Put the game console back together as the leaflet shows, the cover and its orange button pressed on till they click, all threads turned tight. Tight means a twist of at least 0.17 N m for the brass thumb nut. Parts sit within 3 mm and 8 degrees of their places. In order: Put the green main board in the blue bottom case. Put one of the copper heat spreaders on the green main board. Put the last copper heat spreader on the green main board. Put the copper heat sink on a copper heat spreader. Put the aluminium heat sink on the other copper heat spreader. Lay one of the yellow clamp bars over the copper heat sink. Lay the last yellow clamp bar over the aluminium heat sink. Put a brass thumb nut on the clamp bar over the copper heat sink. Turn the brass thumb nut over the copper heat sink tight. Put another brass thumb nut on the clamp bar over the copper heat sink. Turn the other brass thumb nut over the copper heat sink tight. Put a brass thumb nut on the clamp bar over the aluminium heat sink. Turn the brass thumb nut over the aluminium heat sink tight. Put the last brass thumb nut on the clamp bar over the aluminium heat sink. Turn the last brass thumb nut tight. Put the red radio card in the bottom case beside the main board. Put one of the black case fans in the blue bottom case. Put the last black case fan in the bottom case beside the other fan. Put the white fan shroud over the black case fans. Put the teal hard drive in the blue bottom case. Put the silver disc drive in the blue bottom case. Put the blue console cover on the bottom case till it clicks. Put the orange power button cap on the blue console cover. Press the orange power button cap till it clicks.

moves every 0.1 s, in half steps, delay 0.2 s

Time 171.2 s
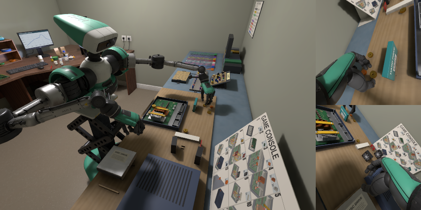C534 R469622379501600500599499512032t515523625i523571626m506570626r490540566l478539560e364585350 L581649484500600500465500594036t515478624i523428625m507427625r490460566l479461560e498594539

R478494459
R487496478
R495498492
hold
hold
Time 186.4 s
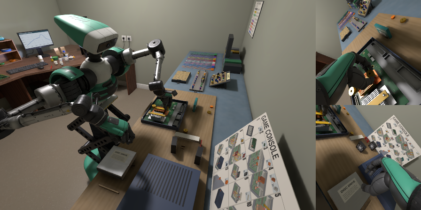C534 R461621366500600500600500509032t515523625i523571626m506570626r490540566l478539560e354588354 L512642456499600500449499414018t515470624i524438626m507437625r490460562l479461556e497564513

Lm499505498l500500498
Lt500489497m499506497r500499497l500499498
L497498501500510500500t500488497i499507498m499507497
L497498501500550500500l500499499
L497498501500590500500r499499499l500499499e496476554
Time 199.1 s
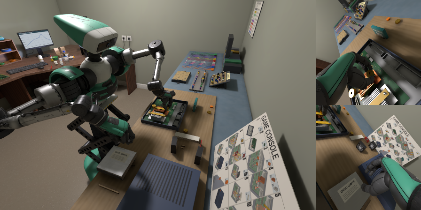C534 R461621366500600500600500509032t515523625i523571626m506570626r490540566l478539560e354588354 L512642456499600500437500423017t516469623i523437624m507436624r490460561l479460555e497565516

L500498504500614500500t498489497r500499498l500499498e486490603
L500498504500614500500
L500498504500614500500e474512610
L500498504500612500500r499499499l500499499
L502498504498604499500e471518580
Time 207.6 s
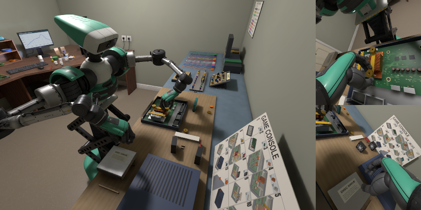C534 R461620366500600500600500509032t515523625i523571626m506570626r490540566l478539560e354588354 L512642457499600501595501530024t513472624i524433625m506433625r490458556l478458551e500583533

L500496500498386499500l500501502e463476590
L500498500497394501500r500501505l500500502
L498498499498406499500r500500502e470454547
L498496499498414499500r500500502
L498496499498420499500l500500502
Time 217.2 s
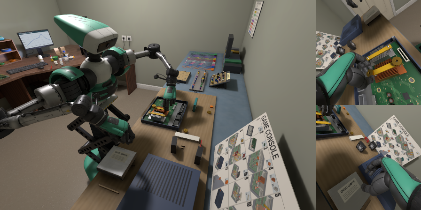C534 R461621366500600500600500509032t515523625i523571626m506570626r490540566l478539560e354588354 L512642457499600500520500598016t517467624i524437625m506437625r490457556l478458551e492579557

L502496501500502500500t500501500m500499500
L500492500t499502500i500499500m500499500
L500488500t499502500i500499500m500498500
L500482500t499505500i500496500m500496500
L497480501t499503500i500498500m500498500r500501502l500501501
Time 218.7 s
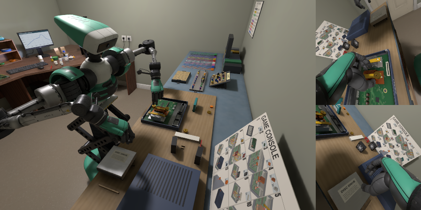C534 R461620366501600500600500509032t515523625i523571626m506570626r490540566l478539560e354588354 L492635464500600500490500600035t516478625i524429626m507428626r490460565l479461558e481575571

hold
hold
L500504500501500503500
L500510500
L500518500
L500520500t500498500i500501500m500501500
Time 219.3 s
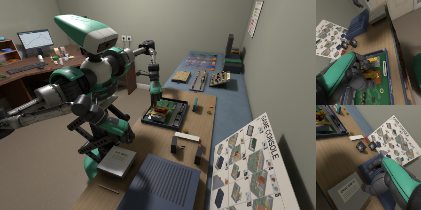C534 R461620366500600500600500509032t515523625i523571626m506570626r490540566l478539560e354588354 L491637464499600500490500600035t516478625i524429626m507428626r490460566l479461559e481576571

L499518502500498500500m500502500
L499514502t499497500i500503500m500503500
L500506500500502500500t499494500i500506500m500506500
Lm500506500
L500498500500500500500t500494500i500506500m500506500
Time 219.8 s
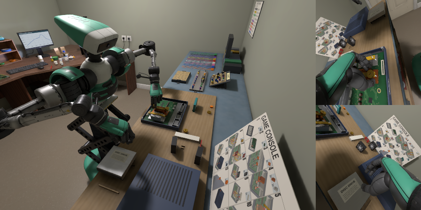C534 R461620366500600500600500509032t515523625i523571626m506570626r490540566l478539560e354588354 L490642464499600500490500599031t515476625i524430626m507430626r490460566l479461559e482577571

Lt500495500i500506500m500506500
L500500500500498500500t500500499i500506500m500501500
Lt500497499i499502499m500503498
Lt501489497i499504498m499506497r500500499l500500499
Lt502482495i498506497m499509496r500500497l501500497
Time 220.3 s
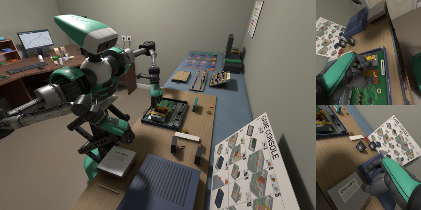C534 R461620366500600500600500509032t515523625i523571626m506570626r490540566l478539560e354588354 L491642464499600500490500600019t515471625i524438626m507436627r490460566l479461559e482577570

Li499507498
Lm500508497r500500497l501499497
L500498500500518500500r500500497l501499497
L500500500500548500500r500500497
L500500500500570500500r500500497l500500498
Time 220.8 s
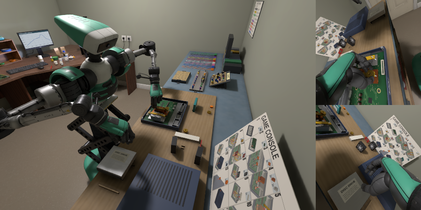C534 R461620366500600500600500509032t515523625i523571626m506570626r490540566l478539560e354588354 L491642464499600500491500600016t515469624i524439625m506437625r490460562l479461556e482577570

L500500500500578500500t499484495i498508497m500509497r500499497l500500498e527504467
L500500500500580500500t497485495m500507497l500500498
L500500500500580500500t495484495r500499498l500499498
L500500500499570502500t493482494i499511497m500507497r500499498
L501500498499550502500t491480493i499511497m500508497l500499499e523504460
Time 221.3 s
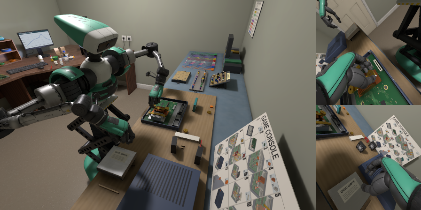C534 R461620366500600500600500509032t515523625i523571626m506570626r490540566l478539560e354588354 L491642464499600501552500586015t521468624i524438625m506439625r490459558l479460552e487579564

L501500498500534500500m500509497r500499499l500499499
L501500498501528498500t489480493r499499499
L501500498501528498500t488480492r499499499
L500500500500490500500
Lt487480492r500499500
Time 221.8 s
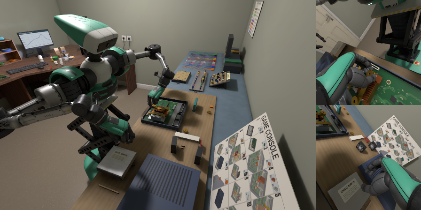C534 R461620366500600500600500509032t515523625i523571626m506570626r490540566l478539560e354588354 L491642464498600501580501560013t522467624i525440625m505439625r490458556l478458551e493580555

hold
hold
hold
Lt494490497i499504499m501505498
L499500497500498500500t500499500i500501500m500500501
L499498497t500501500i500499500m500499500
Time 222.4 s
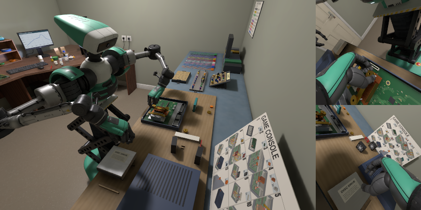C534 R461620366500600500600500509032t515523625i523571626m506570626r490540566l478539560e354588354 L490642465498600500576501565013t520468624i524441625m505438626r490457556l478458551e492581557

L501498498501502498500t499501500i500498500m500498500
L501492498t498501500i500497500m500497500
L501488498t498502500i500497500m500497500
L500484500t496507499i499491499m500493499r500502503l500501503
L501482498500496500500t496502499i499497500m500499499
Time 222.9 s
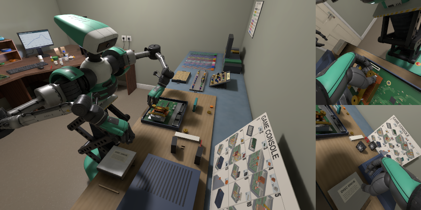C534 R461620366500600500600500509032t515523625i523571626m506570626r490540566l478539560e354588354 L490641464498600501576501565020t521471625i525438625m505435626r490457556l478458551e492581556

L510474492500482500500t497505500i500494500m501496500r500503504e496482502
L521470480500466500500t498504500i500495500m501496500r500501505l501501505
L534474466498448499500
L544484456498436499500t499502500r500499503l500500503
L549490452498430499500r500500502l500500502e501478491
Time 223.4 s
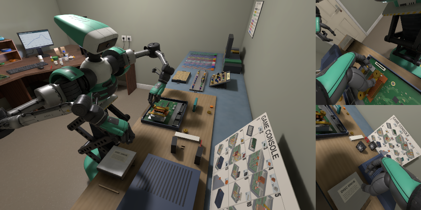C534 R461620366500600500600500509032t515523625i523571626m506570626r490540566l478539560e354588354 L494635461498600501564501577034t516478624i524429625m506429625r490460562l478460556e492578557

L546496453498428499500t499500500r500500502e501468487
L543496455498426499500r500500502
L541498459498426499500
L541498459498426496500l501501501
L538498460499426497500e502444453
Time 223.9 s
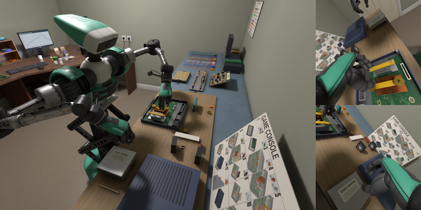C534 R461621366500600500600500509032t515523625i523571626m506570626r490540566l478539560e354588354 L504633450498600500512500599037t515479624i524427625m506427625r490460565l478460559e492571554

L538498460499426497500e502442441
L541498459499424497500
L541498459499424497500
L541500459499426497500
L541500459499426497500e507484406
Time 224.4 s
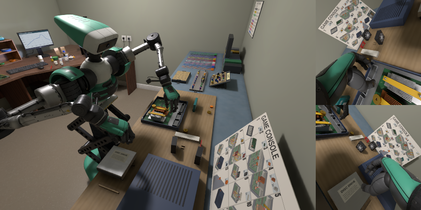C534 R461620366500600500600500509032t515523625i523571626m506570626r490540566l478539560e354588354 L516633439499600499442500581037t515479624i524427625m506427625r490460566l479461560e493559542

L542500457501426498500e502486402
L544502454501424498500e499496392
L545510452501424498500e498516390
L547522451501426498500e501546392
L547534451500430500500e496564393
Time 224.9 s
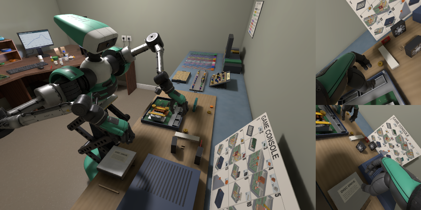C534 R461620366500600500600500509032t515523625i523571626m506570626r490540566l478539560e354588354 L526633429500600500406500534037t515479624i524427625m506427625r490460566l479461560e494556518

L538550462500448500500e493562410
L524558475499470497500
L512556488
L505544496501496498500e504542489
L500526500e505532499
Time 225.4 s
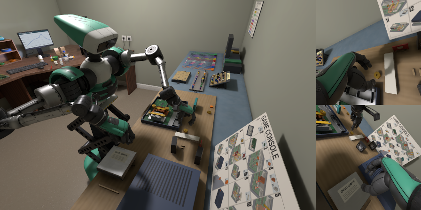C534 R461621366500600500600500509032t515523625i523571626m506570626r490540566l478539560e354588354 L537645418500600500402500483037t515479624i524427625m506427625r490460566l479461560e493569495

hold
hold
L500500500
hold
L500500500
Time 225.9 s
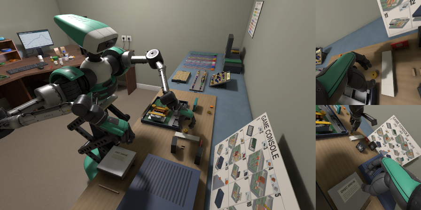C534 R461620366500600500600500509032t515523625i523571626m506570626r490540566l478539560e354588354 L537649418500600500402500482037t515479624i524427625m506427625r490460566l479461560e494575493

L500504500
L500506500
L500510500497500501500
L500510500
L499512502
L499512502
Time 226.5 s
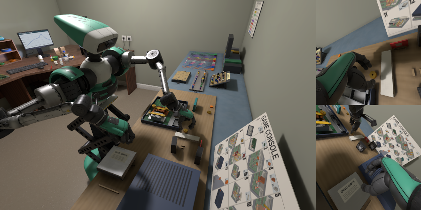C534 R461620366500600500600500509032t515523625i523571626m506570626r490540566l478539560e354588354 L537651418500600500402500482037t515479624i524427625m506427625r490460566l479461560e494576493

L500512500
L500510500
L500508500
L500506500
L500506500
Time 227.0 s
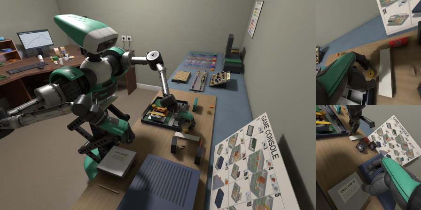C534 R461620366500600500600500509032t515523625i523571626m506570626r490540566l478539560e354588354 L537654418500600499402500482037t515479624i524427625m506427625r490460566l479461560e494578493

L500506500
L500506500
L499506502
L500500500
hold
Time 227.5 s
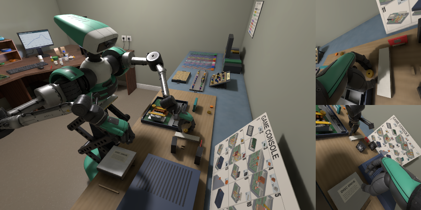C534 R461620366500600500600500509032t515523625i523571626m506570626r490540566l478539560e354588354 L537656418500600499402500482037t515479624i524427625m506427625r490460566l479461560e494579492

L500500500
hold
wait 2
L502498504503502499500
L501496505t500498500i500502500m500503500
Lt500496500i500504500m500505500
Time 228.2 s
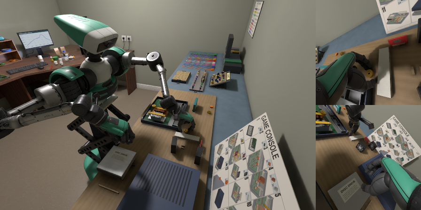C534 R461620366500600500600500509032t515523625i523571626m506570626r490540566l478539560e354588354 L537656418500600499402500482036t515479624i524427625m506427625r490460566l479461560e494579493

L499498502500502500500t500496500m500505500
Lt500496500i500504500m500505500
L500498500500498500500t500496500i500504500m500505500
Lt500496500i500504500m500505500
Lt500496500i500504500m500505500
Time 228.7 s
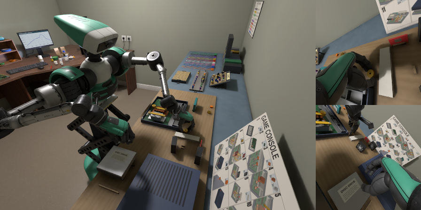C534 R461620366500600500600500509032t515523625i523571626m506570626r490540566l478539560e354588354 L537655418500600500401500483027t515474624i524432625m506433625r490460566l479461560e494578493

L500500500t500499500i500504500m500502500
Lt500501500i500504500m500500499
Li500502501
Lt500494499i499500500m500503499r500500499l500500499
Lt501488498i499502499m500506499r500500497l500500498
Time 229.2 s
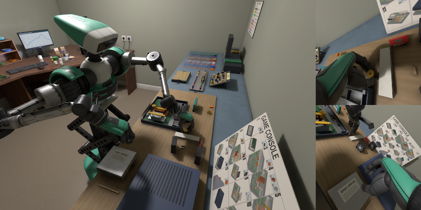C534 R461620366500600500600500509032t515523625i523571626m506570626r490540566l478539560e354588354 L537655418500600500402500482021t515473625i524438625m506437625r490460566l479461560e494578493

L500502500t500493498m500504499l501500497
Lt500493499i499503499m500504499r500500497
Lt500492498i499504499m500505498r500500497l501500497
Lt500491498r500500497
Lt500490497m499506498r500500497l500500498
L500498500t501488496i500505498m499507497r500500497l500500498
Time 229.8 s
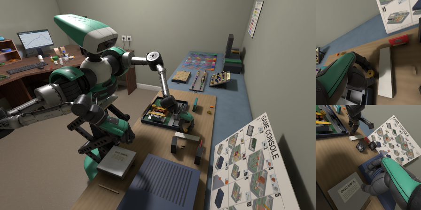C534 R461620366500600500600500509032t515523625i523571626m506570626r490540566l478539560e354588354 L537655418500600500402500482018t515471625i523438625m507438625r490460562l480461556e494579493

L500496500t501487496l500499498
L500488500r500499498l500499498
L499480502t500488497
L499470502500496500500
L497458501500490500500r499499499l500499499
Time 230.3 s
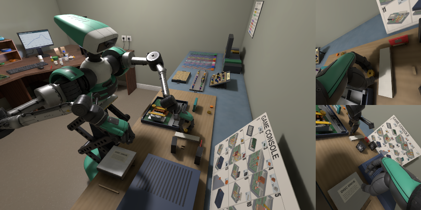C534 R461621366500600500600500509032t515523625i523571626m506570626r490540566l478539560e354588354 L537655418500600501402500482017t515470624i524438625m506439625r490460558l479460553e494578493

L494446503500482500500
L488438509500474500500
L474436520500462500500r500499499l500499499e490464494
L455440534499454502500
L439454545499448502500
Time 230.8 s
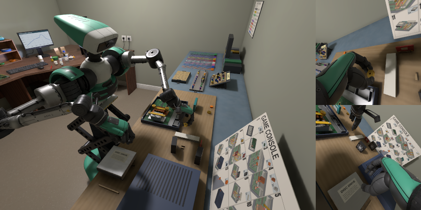C534 R461621366500600500600500509032t515523625i523571626m506570626r490540566l478539560e354588354 L536643419500600500404500470017t515470624i524438625m506439625r490459557l478459551e494573493

L429472553501444503500
L425488556502446501500e501484514
L425498556502452501500
L433506551501462503500
L441512544501474503500e507498523
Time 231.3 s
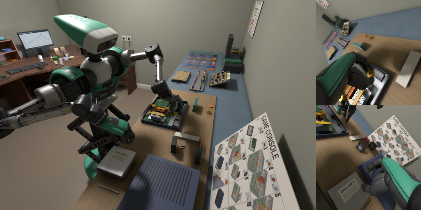C534 R461620366500600500600500509032t515523625i523571626m506570626r490540566l478539560e354588354 L521633430500600499427500431017t515470624i524438625m506439625r490458556l478458551e493566496

L455518534501486503500e501486514
L470524524e497484505
L483522513
L492512505
hold
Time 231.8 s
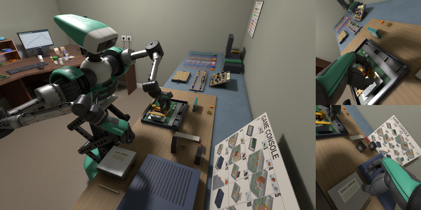C534 R461621366500600500600500509032t515523625i523571626m506570626r490540566l478539560e354588354 L507636441500600499443499418017t515470624i524438625m506439625r490458556l478458551e494564500

hold
hold
L499500502502498501500
L501504503
L502508501
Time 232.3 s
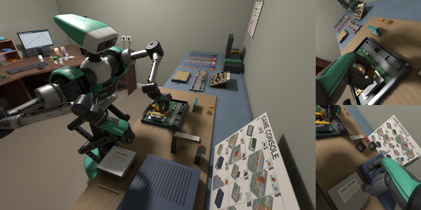C534 R461620366500600500600500509032t515523625i523571626m506570626r490540566l478539560e354588354 L506638441499600500443499418017t515470624i524438625m506439625r490458556l478458551e494564500

L502510501
L500510500
L499508502
L500506500i499504499m500508497r500499500
L500506500
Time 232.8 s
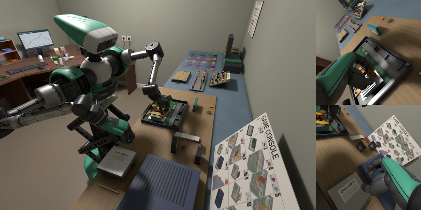C534 R461620366500600500600500509032t515523625i523571626m506570626r490540566l478539560e354588354 L506640441499600500443500418017t515470624i524438625m506439625r490458556l478458551e494565500

L500506500
L500504500
L499504502
hold
L500498500
L500498500
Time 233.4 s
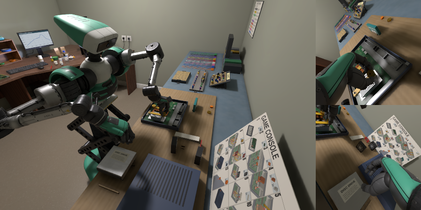C534 R461620366500600500600500509032t515523625i523571626m506570626r490540566l478539560e354588354 L506642441499600500443500418017t515471624i524438625m506439625r490457556l478458551e494566500

hold
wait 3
L499500502500544500500
L499500502500590500500
L499500502500610500500e506468569
L499500502500612500500
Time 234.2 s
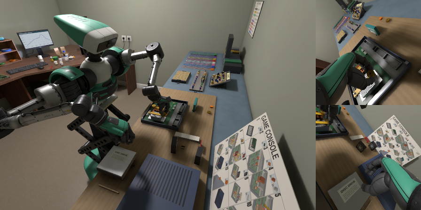C534 R461621366500600500600500509032t515523625i523571626m506570626r490540566l478539560e354588354 L506642441499600501435500424017t515471624i524438625m506439625r490457556l478458551e495565501

L499500502500612500500e503478593
L498500503499612502500
L498500503499612502500e496498605
L498500503499610502500
L496500502499604502500
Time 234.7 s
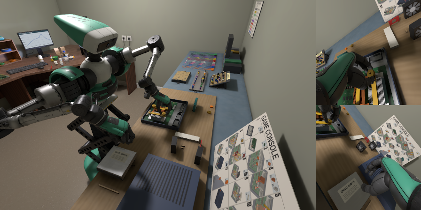C534 R461621366500600500600500509032t515523625i523571626m506570626r490540566l478539560e354588354 L507642442499600501401499515017t516470624i524437625m506439625r490457556l478458551e496560523

L498502503499598502500e487504565
L498502503499588502500t498490497m500510496
L498500503499576502500
L498500503499570502500
L498500503499568502500e512552519
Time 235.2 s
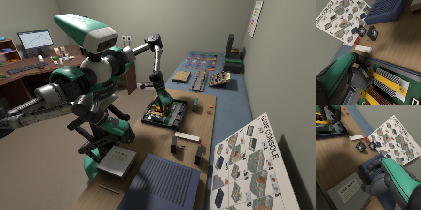C534 R461621366500600500600500509032t515523625i523571626m506570626r490540566l478539560e354588354 L507642442499600502451498587017t516469624i524436625m506438625r490457556l478458551e494561541

L498500503499572502500
L500502504498576503500
L500502504500582504500
L500502504502596504500
L500502504502608504500e521544429
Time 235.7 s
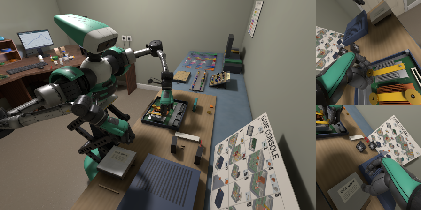C534 R461621366500600500600500509032t515523625i523571626m506570626r490540566l478539560e354588354 L507642441500600501514499599017t515469624i524436625m506438625r490457556l478458551e496573545

L500502504501612503500
L498502503501612503500e512518398
L500502504503612502500
L500500504503614502500
L500500504503614502500t502490497i499504499e489502393
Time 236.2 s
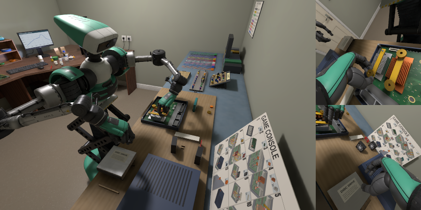C534 R461621366500600500600500509032t515523625i523571626m506570626r490540566l478539560e354588354 L507642441500600500583500556017t514469624i524437625m506437625r490457556l478458551e501584526

L501502503502592501500t502494499i499502500m500506498
L502500501502550501500t501499500i500499500m500501500
L502500501503496499500t499500500i500498500m500498500
L502502504501440498500t499500500i500498500m500498500e509498547
L502502504501400498500t500501500i500498500m500498500
